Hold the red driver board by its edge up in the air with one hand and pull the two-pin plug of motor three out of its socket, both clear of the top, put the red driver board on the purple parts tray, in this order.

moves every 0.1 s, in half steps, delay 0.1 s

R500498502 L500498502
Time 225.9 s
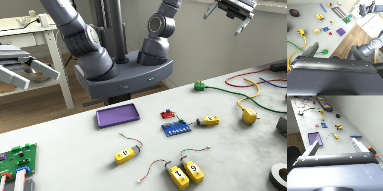C532 R441548347587544479494469405110e410477420 L563538421435549442424462553110e553476507

R513504508501498508500 L497502494498504498500
R533512514504498521460 L494508479493512491460
R556518520505496531460 L494516463491516489460
R576522527504496533460 L492522449491518489460
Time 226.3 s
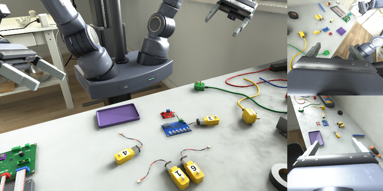C532 R446550349582554482498470405102e410476423 L562539417433550444426467559089e555477505

R585526530505496531460 L491526441491516487460
R591530530504496533464 L487528436491516487460
R591532530502496532500 L487526436491516487473
R593532533502496532500 L487528434491518487500
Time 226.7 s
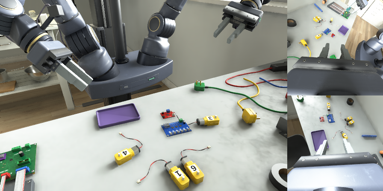C532 R466556355567573487508474404045e410474429 L560545404431552450432477570031e562481495

R593534533505498531500 L487528436489516489500
R593536533505498531500 L485530436489516489500
R589538532505496531500 L485530436491516487500
R585542530505496531500 L485530438491516487500
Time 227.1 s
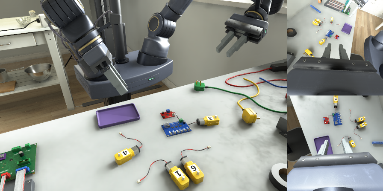C532 R487565362548587491517480403044e415475422 L557552389430555456441488580026e568487482

R585548530504498533500 L483530438491516489500
R583552529504498533500 L481532437491516489500
R572554526505496531500 L480532445491516487500
R558552523505496531500 L479530455491516487500
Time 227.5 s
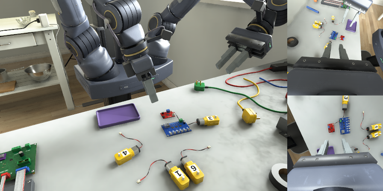C532 R506576367525597495523489403044e434477411 L553560375429559461451498587026e570494468

R540546517505498531500 L477524467489516489500
R527540513505496531500 L480520480489516487500
R513526510504498523500 L487512489493512491500
R504508504501500510500
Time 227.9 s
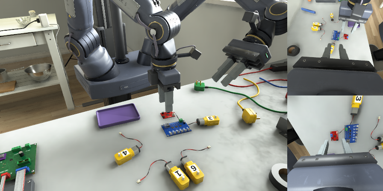C532 R514586371503600500527499404044e455483405 L549565368430563466462509592026e569499459

L496500502
L498498502500500498500
hold
L498498502500500500500
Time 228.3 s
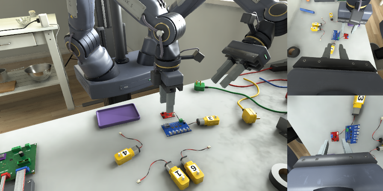C532 R514586371500600500527500404044e458484405 L549565368431564466464509593026e569499458

R498510502
R496526502500498500500
R496534500
R498534500
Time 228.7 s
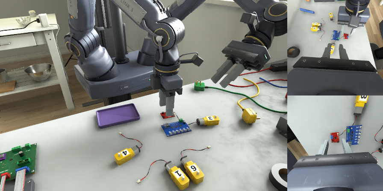C532 R514590371500600500528500404044e459485404 L549565368430563466464509593026e569499458

R498530502
R500518502
R500508502
hold
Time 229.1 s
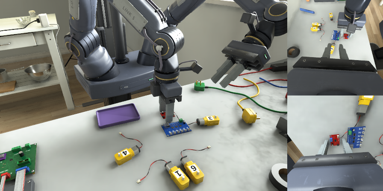C532 R514595371500600500528500404044e461487403 L549565368430563466464509593026e569499458

L500500500
hold
R500508502500500500490
R500506502
R500502502500500500460
R500500502500500500460
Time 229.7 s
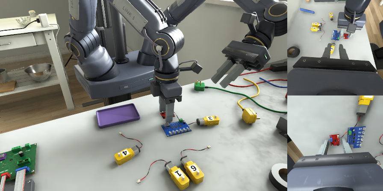C532 R514595371500600500528500404038e462487403 L549565368430563466464509593026e569500458

R498500500500500498470
hold
hold
R502496502501498490500 L492500499
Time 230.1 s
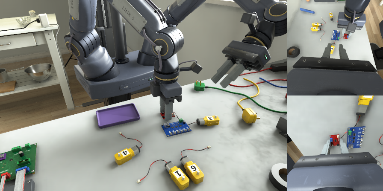C532 R514595371501600500528500404029e461487402 L549565368430563466463509593026e569499458

R508488505505496476500 L483504494
R518474504508494467500 L469508487
R528464501508492465500 L458512481
R537460490506492464500 L454516479
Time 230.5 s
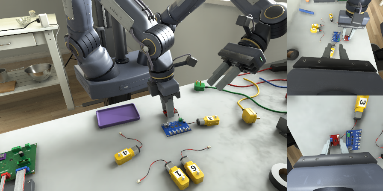C532 R517591371519598504531498405029e454485401 L544567366430563466464509593026e568500457

R543462475508494463500 L456518479
R540468464508494463500 L462516482
R529478461508494463500 L467514486
R520486466508494463500 L475512491
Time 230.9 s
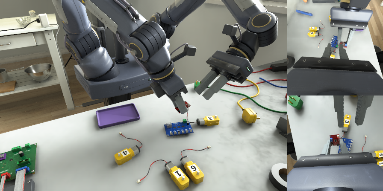C532 R526584365544589511535494407029e445488394 L535571361430563466464509593026e565501452

R511494473508494465500 L485508494
R506496485505494474500 L492504499
R501498494502498486500 L496502502
R500498502
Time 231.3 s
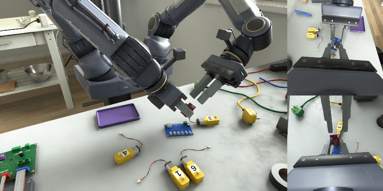C532 R528583360562577517537491408029e436495385 L532573360430563466464509593026e564502451

hold
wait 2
R500498502
R500498504
L500496504
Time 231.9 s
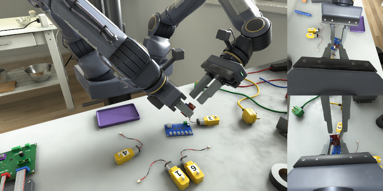C532 R528583360562576517537490408029e435495385 L532573360430563466464509593026e564502450

hold
L500498502
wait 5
L496502500
L490508497500500500495
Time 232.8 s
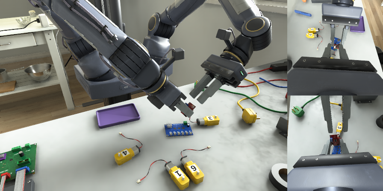C532 R528583360562576517537490408029e435495385 L532572360430563466464509593026e564502451

L485512494
L483514494
L487510494
L492506497
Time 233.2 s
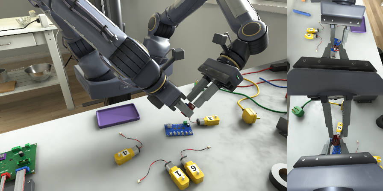C532 R528583360562576517537490408029e435495385 L530575359430563466464509593026e564503449

hold
hold
hold
L500498502500498500495
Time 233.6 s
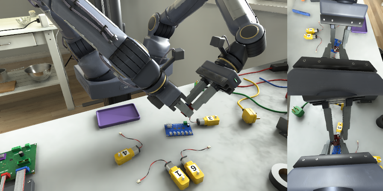C532 R528583360562576517537490408029e435495385 L529576358430563466464509593021e563504448

hold
L500498502500500500497
hold
hold
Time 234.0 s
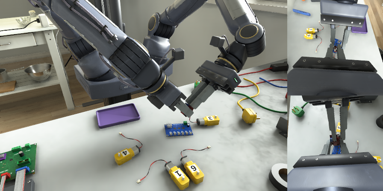C532 R528583360562576517537490408029e435495385 L529576358431563466463509592013e563503448

hold
hold
hold
L500498502500500500496
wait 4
L500500504500500500497
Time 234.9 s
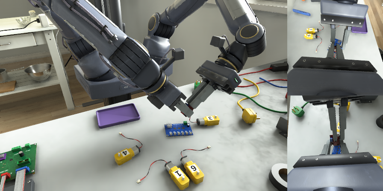C532 R528583360562576517537490408029e435495385 L529576358431564466463509592008e563503448

hold
L500498502
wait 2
L498496502
R502500502 L496494500
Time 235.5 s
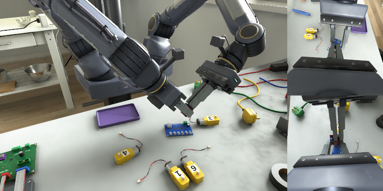C532 R528583360562576517537490408029e435495385 L529576358431564466463509592005e563503448

R504502502 L494492499
R504504504 L492492501
R504506504 L492490501
R506506505 L490488501
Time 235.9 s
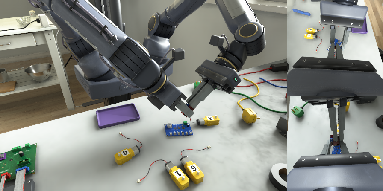C532 R528583360563576517537490408029e435495385 L528576358431564466463509592004e563503448

L494492501498502500497
hold
hold
L498498502500500502505
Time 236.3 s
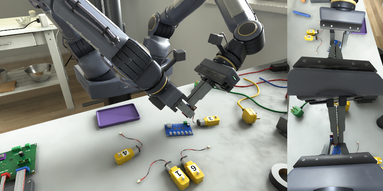C532 R529583360562576517537490408029e436496384 L527575358431564466463510593000e562502448

L498498502500500502490
hold
hold
hold
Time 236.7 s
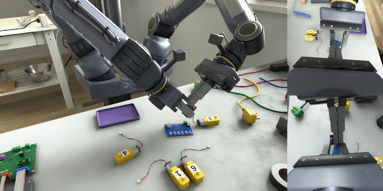C532 R529583360562576517537490408029e436496384 L527575358431563466463509593000e563503448

hold
hold
hold
R496496502
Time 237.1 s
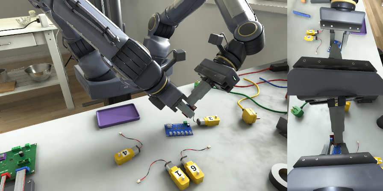C532 R529583360562576517537490408029e436496384 L527575358431563466463509593000e563503448

R492492501 L500498502500500500514
hold
hold
R500498500
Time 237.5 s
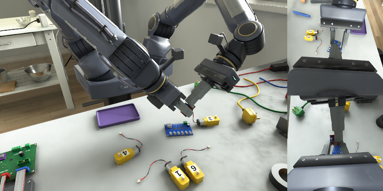C532 R528583360562576517537490408029e435495385 L527574358431564466463509593005e563503448

hold
R500498502
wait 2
L506498503
L511496505
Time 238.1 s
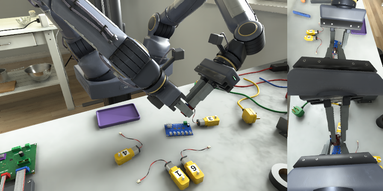C532 R528583360562576517537491408029e435495385 L527574358431563466463509593014e563503448

L511500505
L506504505
L498506502
L494506499
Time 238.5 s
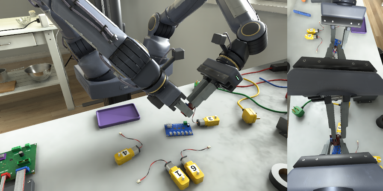C532 R528583360562576517537490408029e435495385 L529575358431563466463509593014e563503449

L494504499
hold
hold
hold
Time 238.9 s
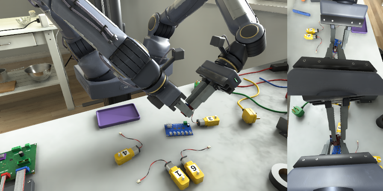C532 R528583360562576517537490408029e435495385 L528576358431563466463509593014e563503448

hold
L498496502500500500494
hold
L500498500
L500500500500500500497
L500500502
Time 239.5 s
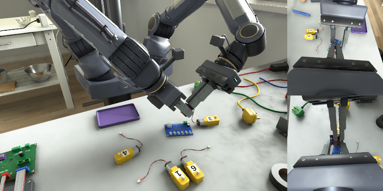C532 R528583360562576517537490407029e435495385 L528576358430563466463509593004e563503448

L500498502498498500497
hold
L500498502500500500500
hold
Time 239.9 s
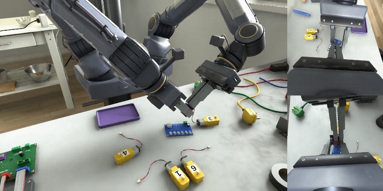C532 R528583360562576517537490408029e435495385 L528576358431563466463509592004e563503448

hold
R500500502 L498496500
R502502502 L496494500
R504502504 L494492499
R504504504 L492490501
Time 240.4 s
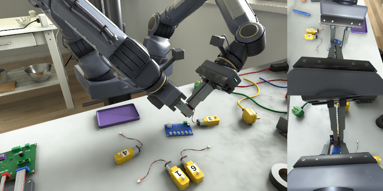C532 R528583360563576517537490408029e435495385 L528576358431564466463509592004e563503448

R505506507 L492488501
R504504504 L496494500
hold
L498498502
